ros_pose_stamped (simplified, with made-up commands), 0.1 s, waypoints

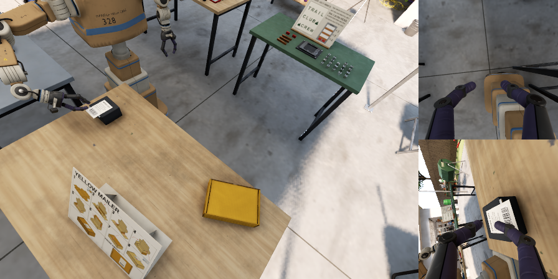R 443 -453 137, 39 75 -53, -25 -47 -85, 22, tips 0 -19 146, 0 19 146. L 349 180 136, 21 0 -98, 0 -100 0, 45, tips 0 31 146, 0 -31 147. Base. Camera 1280 -571 952, -28 47 -84, 71 69 15
right_pose: {position: {x: 0.4434, y: -0.4528, z: 0.1371}, orientation: {x: -0.849, y: 0.209, z: -0.116, w: 0.472}}
right_gripper: {position: 0.0215}
right_thumb: {thumb_x: 0.0000, thumb_y: -0.0192, thumb_z: 0.1462}
right_index: {index_x: 0.0000, index_y: 0.0190, index_z: 0.1464}
left_pose: {position: {x: 0.3490, y: 0.1804, z: 0.1362}, orientation: {x: -0.994, y: 0.001, z: -0.105, w: 0.001}}
left_gripper: {position: 0.0454}
left_thumb: {thumb_x: 0.0000, thumb_y: 0.0311, thumb_z: 0.1462}
left_index: {index_x: 0.0000, index_y: -0.0309, index_z: 0.1467}
base: {forward: 0.0000, left: 0.0000, turn_left: 0.000}

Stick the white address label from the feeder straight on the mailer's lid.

right_pose: {position: {x: 0.4359, y: -0.4738, z: 0.0971}, orientation: {x: -0.848, y: 0.210, z: -0.116, w: 0.472}}
right_thumb: {thumb_x: 0.0000, thumb_y: -0.0194, thumb_z: 0.1462}
right_index: {index_x: 0.0000, index_y: 0.0193, index_z: 0.1465}
left_pose: {position: {x: 0.3489, y: 0.1809, z: 0.1356}, orientation: {x: -0.994, y: 0.001, z: -0.105, w: 0.000}}
left_gripper: {position: 0.0451}
left_thumb: {thumb_x: 0.0000, thumb_y: 0.0313, thumb_z: 0.1462}
left_index: {index_x: 0.0000, index_y: -0.0309, index_z: 0.1462}
base: {forward: -0.0001, left: -0.0007, turn_left: 0.000}
